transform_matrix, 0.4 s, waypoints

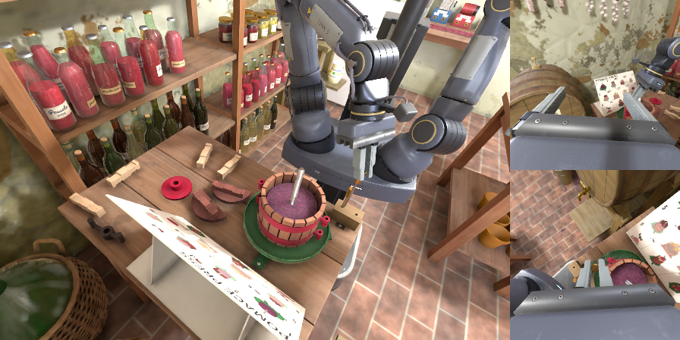R 393 25 1054, 26 32 -91, 78 -63 0, 13. L 331 278 1200, 82 -57 -7, -57 -81 -14, 110. Base. Camera 850 -43 1439, -64 -26 -72, -44 89 7
right matrix: 0.573 0.777 0.260 0.393 0.707 -0.629 0.323 0.025 0.415 -0.001 -0.910 1.054; gripper: 0.013
left matrix: -0.024 -0.572 0.820 0.331 -0.156 -0.808 -0.568 0.278 0.987 -0.142 -0.070 1.200; gripper: 0.110
base: 0.000 0.000 0.000

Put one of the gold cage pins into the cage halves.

right matrix: 0.573 0.776 0.263 0.440 0.707 -0.630 0.321 -0.003 0.415 0.001 -0.910 1.074; gripper: 0.000
left matrix: -0.025 -0.571 0.820 0.331 -0.157 -0.808 -0.568 0.278 0.987 -0.143 -0.070 1.200
